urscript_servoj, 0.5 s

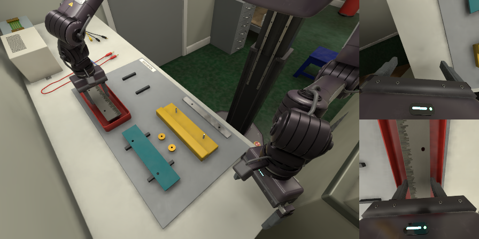R joints 79 37 -116 45 -60 15 23, 577 -406 40, 0 0 -100, 99 -15 0, 56. L joints 11 6 -9 98 20 -93 -45, 549 234 110, 26 8 -96, -53 -82 -21, 110. Torso joints 832. Base. Camera 734 173 554, -44 -40 -80, -66 75 -1
servoj([1.3803, 0.6476, -2.0196, 0.7886, -1.0435, 0.2696, 0.4052]) # right
rq_move(125) # right
servoj([0.1885, 0.1090, -0.1653, 1.7053, 0.3541, -1.6210, -0.7769]) # left
rq_move(0) # left
set_torso([0.832])
set_base([0.000, 0.000, 0.0000])

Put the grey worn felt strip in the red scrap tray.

servoj([1.3402, 0.6132, -2.0237, 0.7266, -1.0178, 0.2887, 0.3954]) # right
rq_move(109) # right
set_base([0.000, 0.000, -0.0004])
